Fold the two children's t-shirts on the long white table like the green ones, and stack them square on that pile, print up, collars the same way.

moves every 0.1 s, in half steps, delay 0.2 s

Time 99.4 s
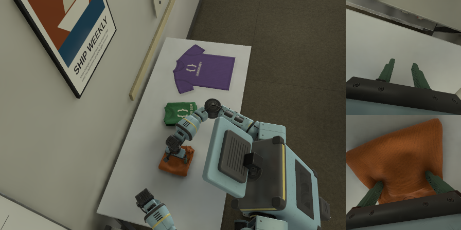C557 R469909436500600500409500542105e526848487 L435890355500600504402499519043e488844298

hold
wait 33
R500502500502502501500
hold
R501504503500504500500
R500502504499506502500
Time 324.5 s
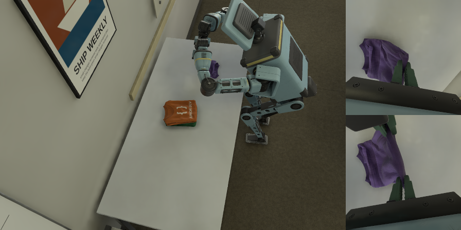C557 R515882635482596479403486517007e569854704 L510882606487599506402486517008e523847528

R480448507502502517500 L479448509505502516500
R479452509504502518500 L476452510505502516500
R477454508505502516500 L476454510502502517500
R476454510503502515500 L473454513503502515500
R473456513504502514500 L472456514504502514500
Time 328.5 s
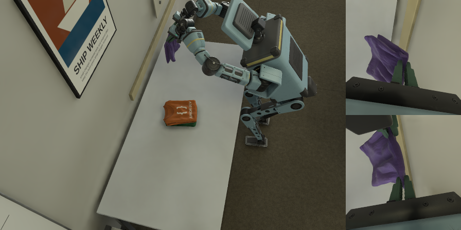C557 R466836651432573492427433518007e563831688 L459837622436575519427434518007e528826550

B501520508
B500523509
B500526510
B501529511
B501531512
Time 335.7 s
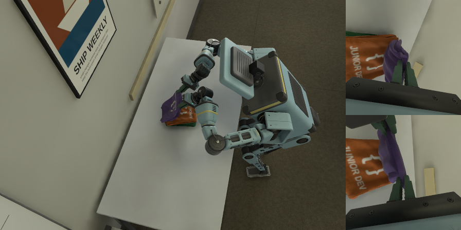C557 R476865533427565479433426503007e535850615 L475865503426567506433426503007e525842425

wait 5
R502500501 L502500501
R504500500499500502500 L504500500
R507500499 L507500499
R512502499501498503500 L512502499502500501500e503492495
R515504501 L517504498501498503500e502496496
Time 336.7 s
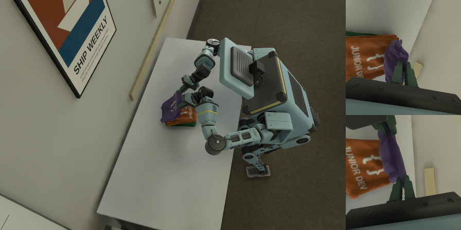C557 R477865533427565478433426503007e535850616 L476865503426567506433426503007e525842424

R520506502501500503500 L522506498501500503500e501502498
R522508501 L522508501501500503500
R523514499501500503500 L522512498501500503500
R521516500500500504500 L522516498501500503500
R519520499 L519520499501500503500
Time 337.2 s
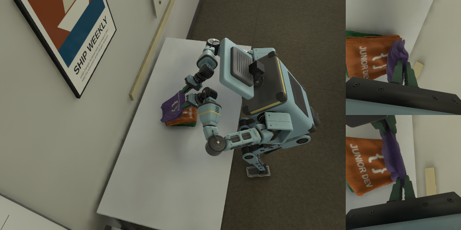C557 R482866533426563478435424502007e536851617 L481866503424565506435424502007e525842424

R519524499501500503500 L519524499501500503500
R517524498 L517524498
R516524500501500503500 L517522498500498504500
R516522500500500504500 L518522501
R518522501500500504500 L518522501500500504500
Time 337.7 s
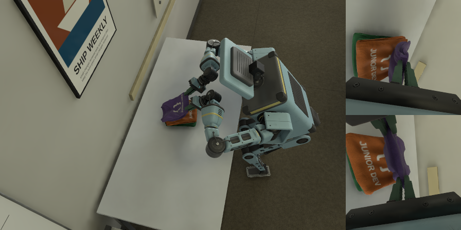C557 R487873532424561478437422502007e537855619 L486872502422563506437422502007e525846423

R516522500500500504500 L516522500500500504500
R514524499500500504500 L516522500500500504500
R514524499502500505500 L514524499500500504500
R516522500502500505500e503508504 L514524499500500504500
R516522500500500504500 L514522499502500505500
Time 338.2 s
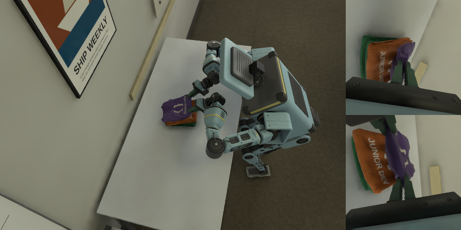C557 R491878532421558478440420502007e538859620 L490878503420560506440420502007e525849423

R514522499500500504500 L516522500
R512520499 L513518498501500503500e500506500
R507516499501500503500 L510514499500500504500e500502504
R507512499501500503500 L506510501
R505508498 L504508500
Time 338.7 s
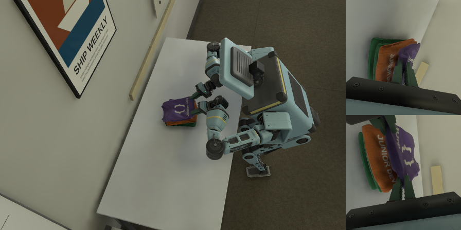C557 R495884532419555478444417502007e539862620 L494884502418556506444417502007e525852423

L503506499
hold
L500500500
hold
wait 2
R502500501499500502500
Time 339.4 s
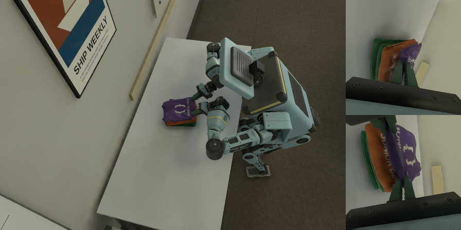C557 R496885532419554478444417502007e539863620 L495885502417556506444417502007e525853423

R504502502 L500502500
R504504500 L503504499499500502500
R506504501 L503504499
R506504501502500501500 L502504501
R506506501501500503500 L502504501
R507506499 L502504501501500503500
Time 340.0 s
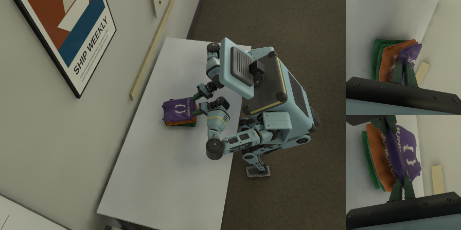C557 R497886532418554478445417502007e539864620 L495886502417555506445417502007e525853424

R504504500 L503504499
R504504500 L503504499
L500504500
hold
hold
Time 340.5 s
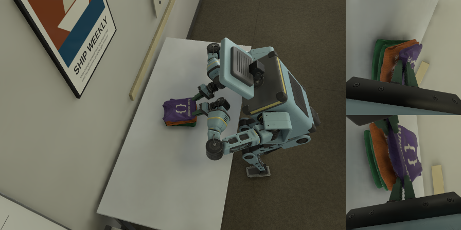C557 R498887532418553478446416502007e539865620 L496887502416554506446416502007e525854424

hold
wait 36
R500502500500500500509 L502500501500500500509
R500502500500500500517 L502502501500500500517
R500502500
R500502500 L501502498
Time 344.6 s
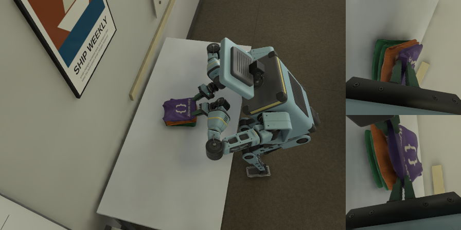C557 R498887532418553478446416502010e539865620 L496887503416555506445416502016e525854424

R502502501501500498500 L503502499499500497500
R506500501 L504500500
R513498500500500496500 L512498499500500496500
R522498498499500490500 L522498498500500491500
R527496496499500488500 L526496498499500488500
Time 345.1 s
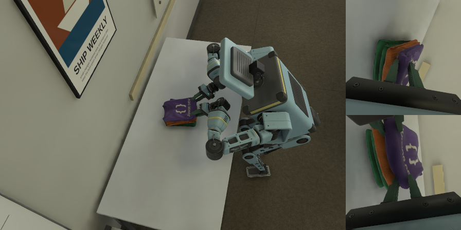C557 R499888533418553479445417502024e539865620 L496888503417556506444417502024e525855424

R530494498500500487500 L530494498498500487500
R530488498500500484500 L531490497499500486500e499484502
R530484500499500481504 L530486496499500481504e501466498
R528478504500502479500 L526478494498500478500e503454495
R523470508501502478508 L522470489498500478508e508446486
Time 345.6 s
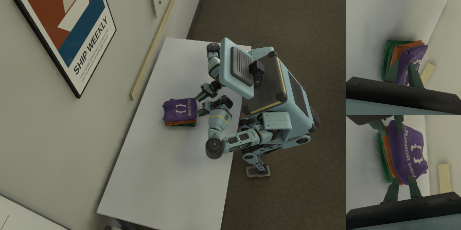C557 R507885532426564478434425502024e538862619 L504886502425565506435424502024e524851425

R520462513500502475500 L518462483497500476500e511452479
R517454523503504474510 L513454475498500474510e514466469
R512448532506506472500 L508448468499500472500e517474464
R510444537507506470510e508448511 L506444460497500471510e522464460
R508442543509504471500e517434518 L502444454497500471500e527464458
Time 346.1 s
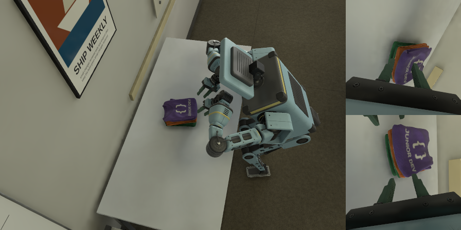C557 R512877536439577481421439503046e538855620 L509877499439579506421439503046e527841420

R507444549508506473508e526426523 L501446453498500474508e527470458
R506450549510506473500e525434521 L499452452498500474500e529468463
R505458546509504475506e525442516 L497458455497500476506e529466468
R503466540509504480500e526446512 L496466461499500481500
R503476533508504486500e522458510 L497476467499500486500
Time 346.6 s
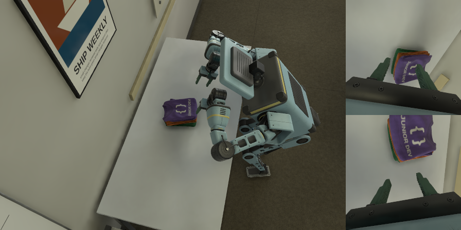C557 R514861549463593492407463503069e544835625 L510861485464593505407464503070e536830408

R501484523506502489500e513476505 L499484477499500490500
R500490513504500493500 L499490486498498495500
R499494506 L499494493
hold
R500500500 L500500500
